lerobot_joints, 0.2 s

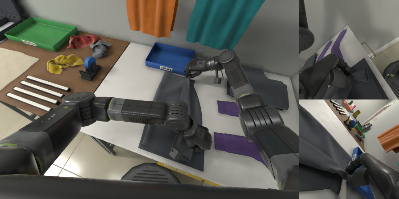R joints 48 19 -23 49 74 -67 -84, 621 -189 855, 26 12 -96, 25 95 19, 0, tips 18 39 124, 22 54 127, 7 49 127, -12 47 122, -28 49 110. L joints 55 6 -89 105 59 -60 -7, 221 -165 869, 0 0 -100, 22 97 0, 0, tips 14 -38 125, 21 -52 126, 4 -51 126, -12 -47 122, -28 -49 110. Torso joints 354. Base. Head 3 56. Camera 67 2 1433, 55 3 -83, 5 -100 0
{"right_j1.pos": 47.9, "right_j2.pos": 19.3, "right_j3.pos": -23.2, "right_j4.pos": 48.6, "right_j5.pos": 74.1, "right_j6.pos": -67.4, "right_j7.pos": -83.9, "right_grip.pos": 0, "right_thumb_x.pos": 18.4, "right_thumb_y.pos": 39.2, "right_thumb_z.pos": 124.4, "right_index_x.pos": 21.8, "right_index_y.pos": 54.2, "right_index_z.pos": 126.7, "right_middle_x.pos": 7.0, "right_middle_y.pos": 49.3, "right_middle_z.pos": 126.7, "right_ring_x.pos": -12.4, "right_ring_y.pos": 46.9, "right_ring_z.pos": 122.0, "right_little_x.pos": -28.1, "right_little_y.pos": 49.4, "right_little_z.pos": 109.6, "left_j1.pos": 54.5, "left_j2.pos": 5.7, "left_j3.pos": -88.9, "left_j4.pos": 105.1, "left_j5.pos": 58.7, "left_j6.pos": -59.7, "left_j7.pos": -6.9, "left_grip.pos": 0, "left_thumb_x.pos": 14.1, "left_thumb_y.pos": -38.2, "left_thumb_z.pos": 124.5, "left_index_x.pos": 21.0, "left_index_y.pos": -52.1, "left_index_z.pos": 126.2, "left_middle_x.pos": 4.4, "left_middle_y.pos": -50.6, "left_middle_z.pos": 125.5, "left_ring_x.pos": -12.5, "left_ring_y.pos": -46.8, "left_ring_z.pos": 122.0, "left_little_x.pos": -28.0, "left_little_y.pos": -49.4, "left_little_z.pos": 109.6, "t1.pos": 353.7, "forward.pos": 0.0, "left.pos": 0.0, "turn_left.pos": 0.0, "pan.pos": 3.0, "tilt.pos": 55.9}

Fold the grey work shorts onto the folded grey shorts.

{"right_j1.pos": 47.9, "right_j2.pos": 19.2, "right_j3.pos": -22.5, "right_j4.pos": 46.2, "right_j5.pos": 75.3, "right_j6.pos": -67.6, "right_j7.pos": -86.8, "right_grip.pos": 1, "right_thumb_x.pos": 19.5, "right_thumb_y.pos": 73.9, "right_thumb_z.pos": 106.3, "right_index_x.pos": 19.2, "right_index_y.pos": 31.4, "right_index_z.pos": 115.5, "right_middle_x.pos": 5.5, "right_middle_y.pos": 36.8, "right_middle_z.pos": 119.2, "right_ring_x.pos": -12.4, "right_ring_y.pos": 47.0, "right_ring_z.pos": 122.0, "right_little_x.pos": -28.0, "right_little_y.pos": 49.3, "right_little_z.pos": 109.6, "left_j1.pos": 52.8, "left_j2.pos": 3.8, "left_j3.pos": -90.2, "left_j4.pos": 102.0, "left_j5.pos": 56.7, "left_j6.pos": -58.0, "left_j7.pos": -7.5, "left_grip.pos": 0, "left_thumb_x.pos": 19.4, "left_thumb_y.pos": -73.6, "left_thumb_z.pos": 106.6, "left_index_x.pos": 18.7, "left_index_y.pos": -30.7, "left_index_z.pos": 116.4, "left_middle_x.pos": 4.9, "left_middle_y.pos": -41.0, "left_middle_z.pos": 120.3, "left_ring_x.pos": -12.4, "left_ring_y.pos": -46.6, "left_ring_z.pos": 121.9, "left_little_x.pos": -28.0, "left_little_y.pos": -49.4, "left_little_z.pos": 109.6, "t1.pos": 353.7, "forward.pos": 0.0, "left.pos": -0.1, "turn_left.pos": 0.0, "pan.pos": 3.0, "tilt.pos": 55.9}
